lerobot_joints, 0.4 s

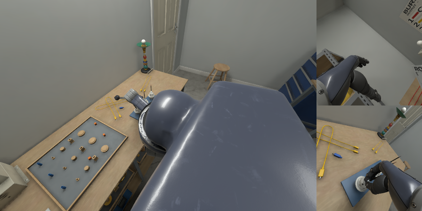R joints 82 35 -60 83 3 -76 49, 416 -574 96, 1 0 -100, 34 -94 1, 0, tips 13 40 123, 23 51 124, 6 60 125, -10 43 57, -22 42 52. L joints 82 28 -72 134 -39 -82 33, 398 459 392, 34 71 -62, -45 -46 -77, 96, tips 15 12 123, 21 -106 124, 4 -106 125, -13 -107 122, -28 -104 102. Torso joints 609. Base. Head -70 46. Camera 59 -75 722, 24 -65 -72, -94 -34 0
{"right_j1.pos": 82.1, "right_j2.pos": 35.2, "right_j3.pos": -59.5, "right_j4.pos": 83.0, "right_j5.pos": 2.7, "right_j6.pos": -75.7, "right_j7.pos": 49.5, "right_grip.pos": 0, "right_thumb_x.pos": 13.4, "right_thumb_y.pos": 40.2, "right_thumb_z.pos": 123.2, "right_index_x.pos": 23.3, "right_index_y.pos": 50.5, "right_index_z.pos": 124.0, "right_middle_x.pos": 6.0, "right_middle_y.pos": 59.8, "right_middle_z.pos": 125.4, "right_ring_x.pos": -10.1, "right_ring_y.pos": 42.7, "right_ring_z.pos": 57.1, "right_little_x.pos": -22.1, "right_little_y.pos": 41.5, "right_little_z.pos": 51.6, "left_j1.pos": 81.7, "left_j2.pos": 27.6, "left_j3.pos": -72.5, "left_j4.pos": 134.3, "left_j5.pos": -39.4, "left_j6.pos": -82.0, "left_j7.pos": 33.4, "left_grip.pos": 100, "left_thumb_x.pos": 15.0, "left_thumb_y.pos": 12.0, "left_thumb_z.pos": 123.1, "left_index_x.pos": 21.1, "left_index_y.pos": -105.7, "left_index_z.pos": 124.2, "left_middle_x.pos": 4.0, "left_middle_y.pos": -106.2, "left_middle_z.pos": 125.3, "left_ring_x.pos": -12.5, "left_ring_y.pos": -106.9, "left_ring_z.pos": 121.5, "left_little_x.pos": -28.1, "left_little_y.pos": -104.4, "left_little_z.pos": 102.2, "t1.pos": 609.2, "forward.pos": 0.0, "left.pos": 0.0, "turn_left.pos": 0.0, "pan.pos": -70.1, "tilt.pos": 46.1}

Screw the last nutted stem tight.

{"right_j1.pos": 82.0, "right_j2.pos": 35.5, "right_j3.pos": -59.1, "right_j4.pos": 83.3, "right_j5.pos": 3.2, "right_j6.pos": -76.9, "right_j7.pos": 49.2, "right_grip.pos": 7, "right_thumb_x.pos": 13.3, "right_thumb_y.pos": 36.4, "right_thumb_z.pos": 123.5, "right_index_x.pos": 23.6, "right_index_y.pos": 54.4, "right_index_z.pos": 124.3, "right_middle_x.pos": 6.2, "right_middle_y.pos": 63.8, "right_middle_z.pos": 125.7, "right_ring_x.pos": -10.1, "right_ring_y.pos": 41.9, "right_ring_z.pos": 57.9, "right_little_x.pos": -21.5, "right_little_y.pos": 41.5, "right_little_z.pos": 52.1, "left_j1.pos": 81.7, "left_j2.pos": 27.6, "left_j3.pos": -72.4, "left_j4.pos": 134.3, "left_j5.pos": -39.3, "left_j6.pos": -82.1, "left_j7.pos": 33.4, "left_grip.pos": 100, "left_thumb_x.pos": 15.0, "left_thumb_y.pos": 12.0, "left_thumb_z.pos": 123.1, "left_index_x.pos": 21.1, "left_index_y.pos": -105.7, "left_index_z.pos": 124.2, "left_middle_x.pos": 4.0, "left_middle_y.pos": -106.2, "left_middle_z.pos": 125.3, "left_ring_x.pos": -12.5, "left_ring_y.pos": -106.9, "left_ring_z.pos": 121.5, "left_little_x.pos": -28.1, "left_little_y.pos": -104.4, "left_little_z.pos": 102.2, "t1.pos": 608.9, "forward.pos": 0.0, "left.pos": 0.0, "turn_left.pos": 0.0, "pan.pos": -70.0, "tilt.pos": 46.1}
